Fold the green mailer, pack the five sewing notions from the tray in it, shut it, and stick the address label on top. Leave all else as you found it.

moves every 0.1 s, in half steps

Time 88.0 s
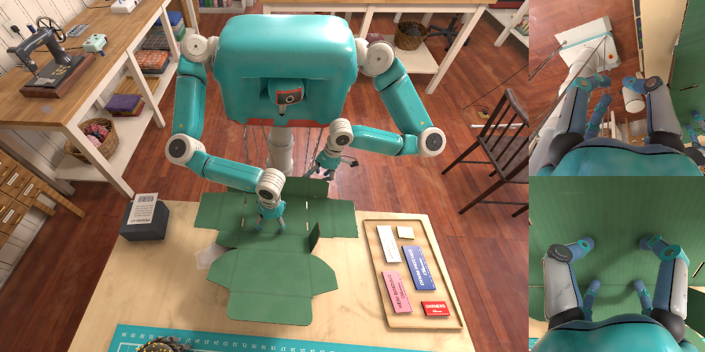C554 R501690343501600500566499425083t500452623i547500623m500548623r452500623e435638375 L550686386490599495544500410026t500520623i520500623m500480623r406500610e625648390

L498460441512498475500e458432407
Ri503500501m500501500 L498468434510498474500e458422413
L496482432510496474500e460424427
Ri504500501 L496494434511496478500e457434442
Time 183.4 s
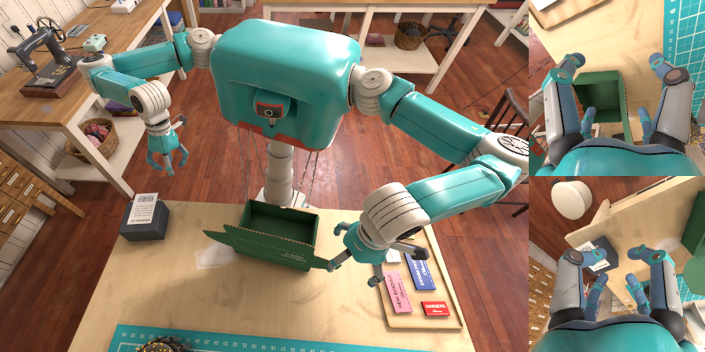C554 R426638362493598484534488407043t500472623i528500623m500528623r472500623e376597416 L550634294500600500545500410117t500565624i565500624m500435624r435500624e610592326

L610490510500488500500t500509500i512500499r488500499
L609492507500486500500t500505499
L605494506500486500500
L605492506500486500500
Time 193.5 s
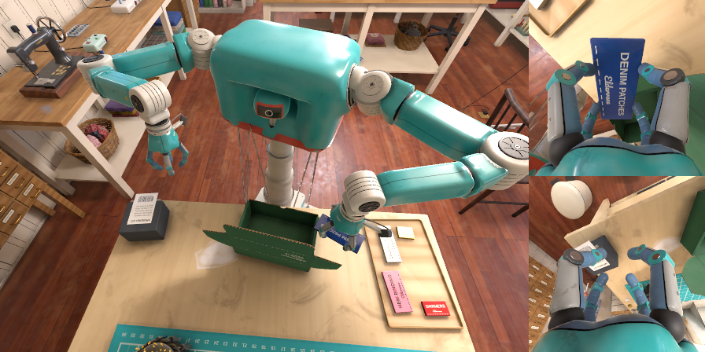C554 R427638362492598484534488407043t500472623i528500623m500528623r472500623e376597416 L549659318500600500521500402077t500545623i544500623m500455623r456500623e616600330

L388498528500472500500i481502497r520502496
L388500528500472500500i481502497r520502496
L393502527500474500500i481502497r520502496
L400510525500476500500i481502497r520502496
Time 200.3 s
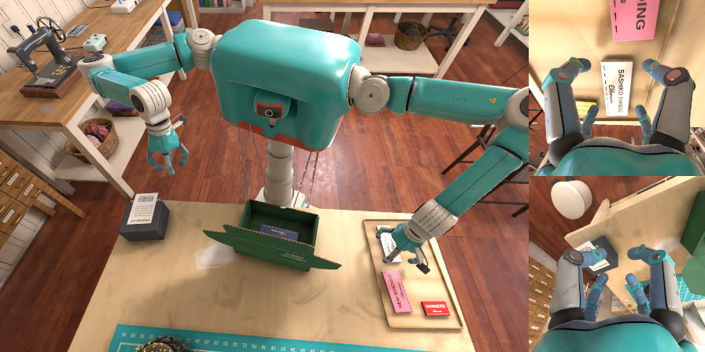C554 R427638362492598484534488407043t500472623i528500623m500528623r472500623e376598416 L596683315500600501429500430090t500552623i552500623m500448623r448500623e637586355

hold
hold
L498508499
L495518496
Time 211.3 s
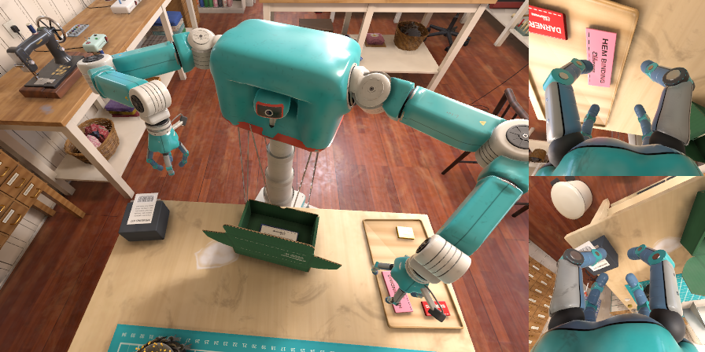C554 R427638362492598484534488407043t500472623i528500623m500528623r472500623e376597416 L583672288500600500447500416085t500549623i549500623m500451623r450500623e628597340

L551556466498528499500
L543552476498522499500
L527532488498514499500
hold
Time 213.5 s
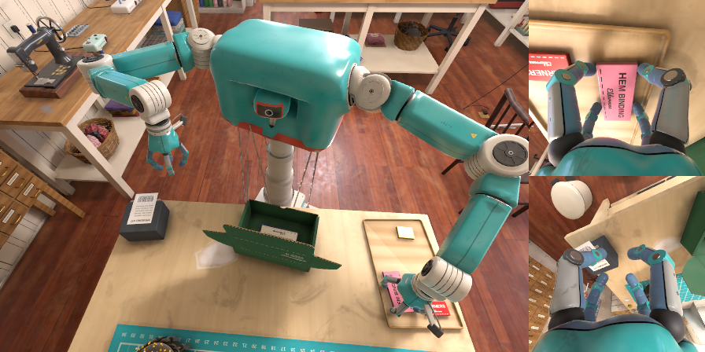C554 R427638362492598484534488407043t500472623i528500623m500528623r472500623e376597416 L593689282501600499433500426074t500544623i544500623m500457623r456500623e627606339

Lt500495500i495500500m500505500r505500500
Lt500498500
Lt500493499i488500498m500512498r512500498
Lt500487498i480500496m500520496r520500496
Lt500485497i479500495m500521495r521500495
Lr520500496
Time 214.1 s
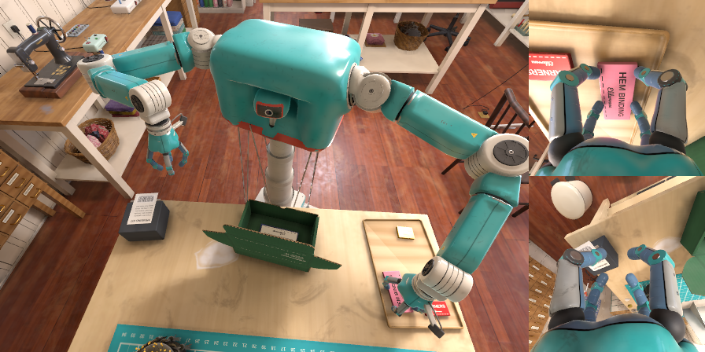C554 R427638362492598484534488407043t500472623i528500623m500528623r472500623e376597416 L593688282501600499433500426062t500538622i537500623m500462622r461500622e627606339

Lt500490498i485500497m500516497r516500497
Lt500491498i484500496m500517496r518500496
hold
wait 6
L501476504
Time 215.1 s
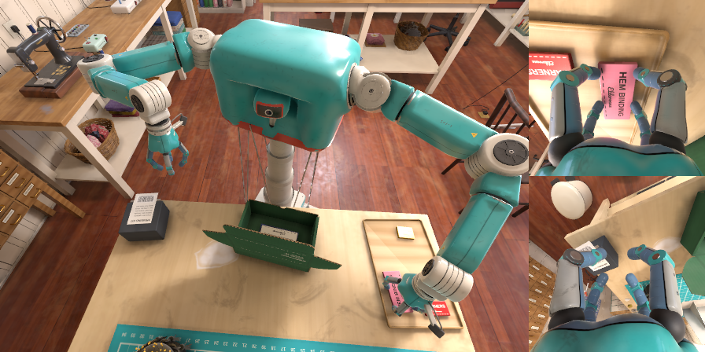C554 R427638362492598484534488407043t500472623i528500623m500528623r472500623e376597416 L593688282501600499433500426062t500538622i537500623m500462622r461500622e627606339

L495448509502496501500
L476430530500478500500
L453430556500458500500
L438434577500444500500
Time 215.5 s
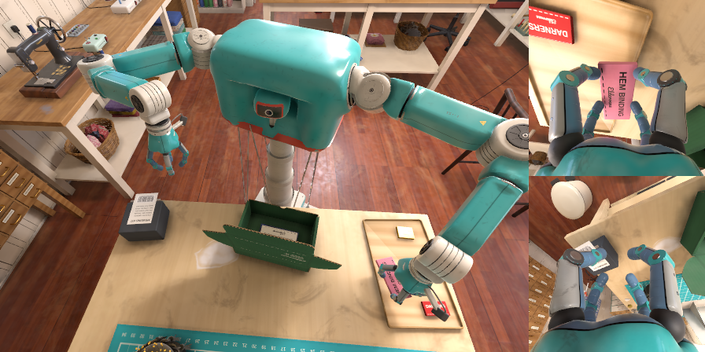C554 R427638362492598484534488407043t500472623i528500623m500528623r472500623e376597416 L586674291501600499450500413062t500538622i537500623m500462622r461500622e629598342

L429442586502438501500
L426444588502436501500
L424446587502436501500
L416454578502440501500
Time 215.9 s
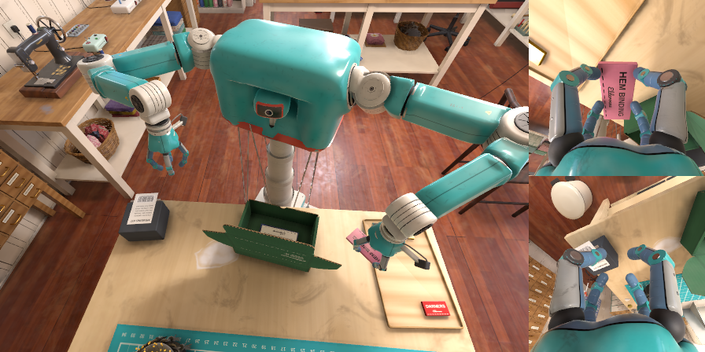C554 R427638362492598484534488407043t500472623i528500623m500528623r472500623e376597416 L569663309501600499495499400062t500538622i537500623m500462622r461500622e631592344

L406466567502446501500
L396480549502456501500e442538440
L390492535503466499500e424544428
L387498527502470501500
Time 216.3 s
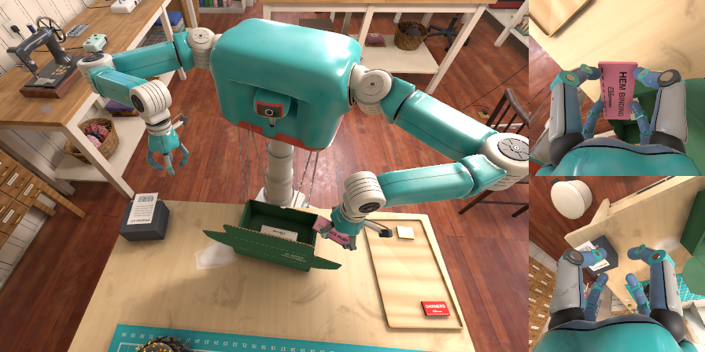C554 R427639362492598484534488407043t500472623i528500623m500528623r472500623e376597416 L546660319500600500525500403062t500538622i537500623m500462622r461500622e619599332

L387500527500472500500
L387496527500472500500
L390500528500472500500
L400512525498474499500
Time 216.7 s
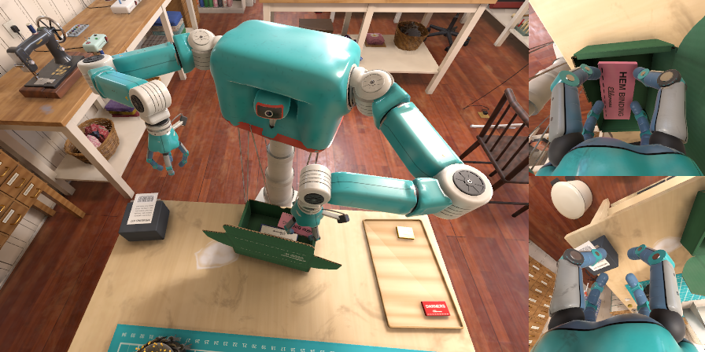C554 R427638362492598484534488407043t500472623i528500623m500528623r472500623e376598416 L522661324500600500545500411062t500538622i537500623m500462622r461500622e596609320

L414528521500480500500
L445546514499488502500
L474560509
L490568505
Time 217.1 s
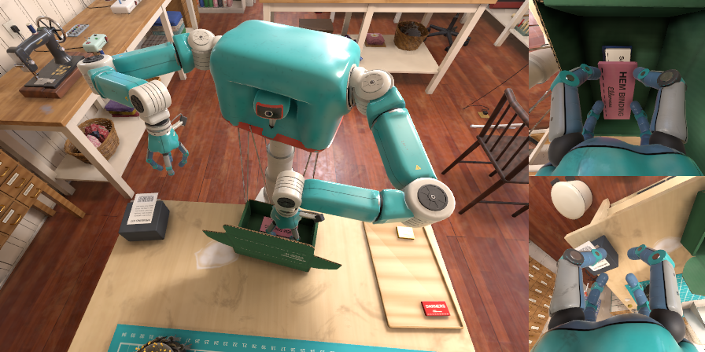C554 R427638362492598484534488407043t500472623i528500623m500528623r472500623e376598416 L511673326500600500552500415062t500538622i537500623m500462622r461500622e583617318

L492564504500500500500
L495536503
L499510502
hold
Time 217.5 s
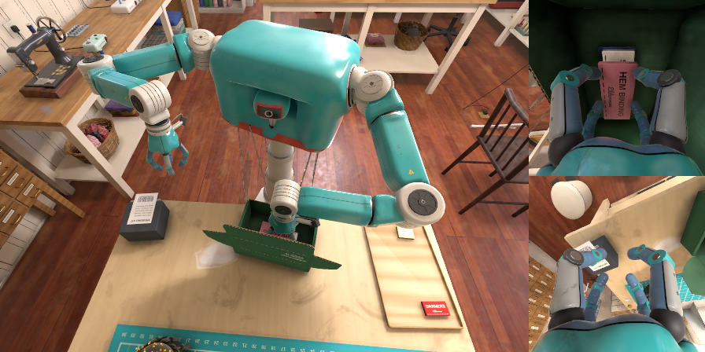C554 R427638362492598484534488407043t500472623i528500623m500528623r472500623e376598416 L510680326500600500552500415062t500538622i537500623m500462622r461500622e581622319

L502496501
hold
L499500502
L499504502
L501508503
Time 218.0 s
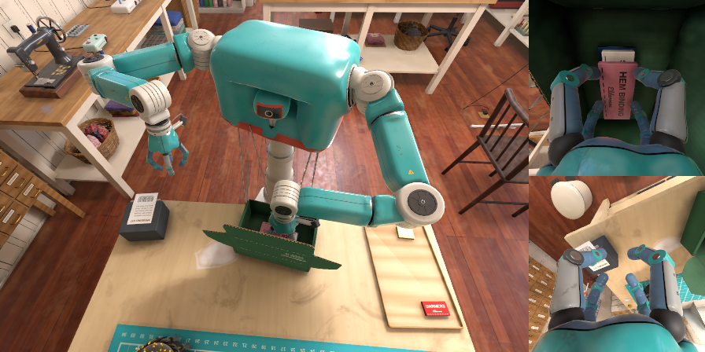C554 R427638362492598484534488407043t500472623i528500623m500528623r472500623e376598416 L510681326500600500552500415062t500538622i537500623m500462622r461500622e581623319

L501508503
L501508503
L502508501
L502508501
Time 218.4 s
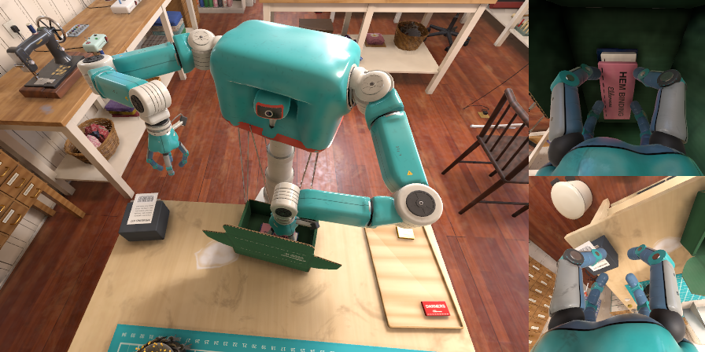C554 R427638362492598484534488407043t500472623i528500623m500528623r472500623e376598416 L510683326500600500552500415062t500538622i537500623m500462623r461500622e581624319

L501498503
hold
L500496500
hold
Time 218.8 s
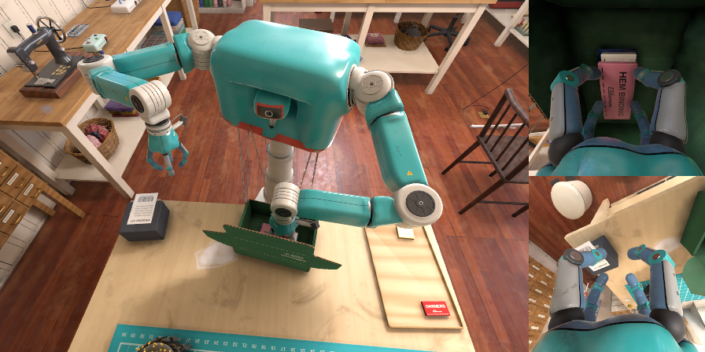C554 R427638362492598484534488407043t500472623i528500623m500528623r472500623e376598416 L510683326500600500552500415062t500538622i537500623m500462623r461500622e581624319

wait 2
Lm500517496
Lt500494499i488500497m500513497r514500497
Lt500501501i499500500m500502500r503500500
Lt500508501i508500501m500493501r494500501
Lt500510501i511500501m500490501r492500501
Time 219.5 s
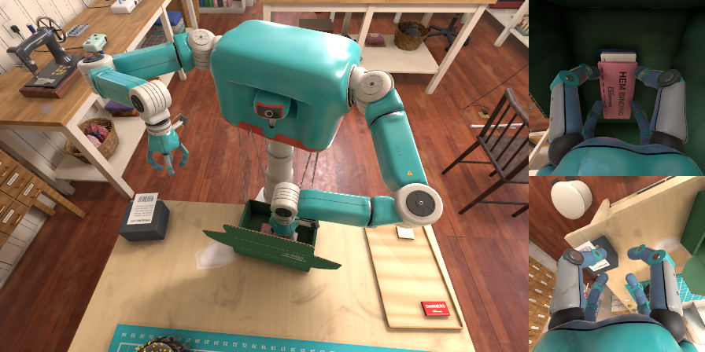C554 R427638362492598484534488407043t500472623i528500623m500528623r472500623e376598416 L510683326500600500552500415068t500541623i540500623m500460623r459500623e581624319

Lt500510500i511500500m500489500r491500500
Lt500505500i506500500m500494500r495500500
Lt500501500i502500500m500498500
hold
Lt500499500
L499494502
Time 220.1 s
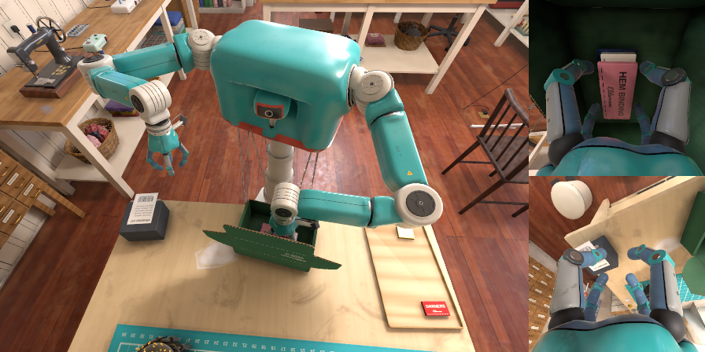C554 R427638362492598484534488407043t500472623i528500623m500528623r472500623e376598416 L510683326500600500552500415082t500548623i548500623m500452623r452500623e581624319

L499466502
L502430501
L513408500
L527406496500498500500
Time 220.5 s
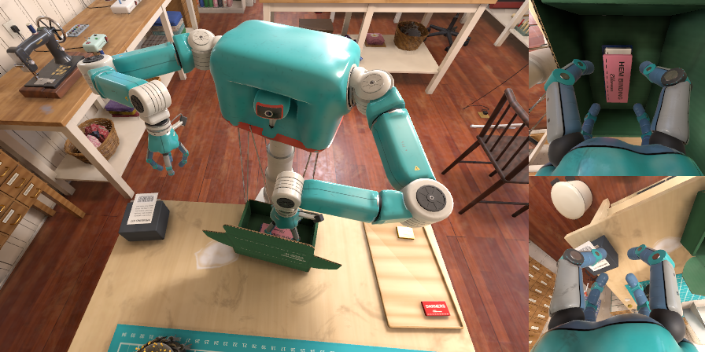C554 R427638362492598484534488407043t500472623i528500623m500528623r472500623e376598416 L512669326500600500552500415082t500548623i548500623m500452623r452500623e582618318

L563432486500494500500
L605464479500492500500
L630484474502492501500
L635490471502492501500
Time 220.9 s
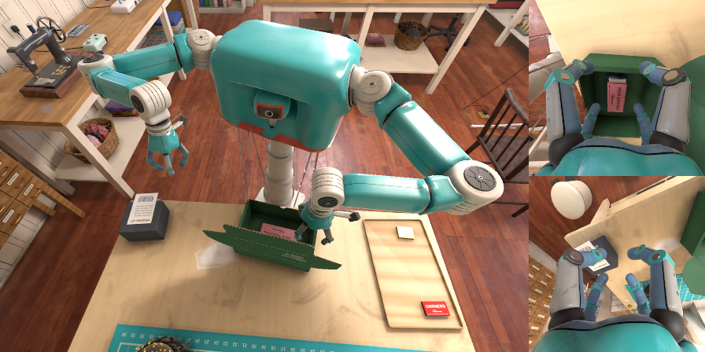C554 R427638362493598484534488407043t500472623i528500623m500528623r472500623e376598416 L531662322499600500556500417082t500548623i548500623m500452623r452500623e603609322

L631494470500492500500
R499498502 L630496468500492500500
L628502454500492500500
L622508438500492500500
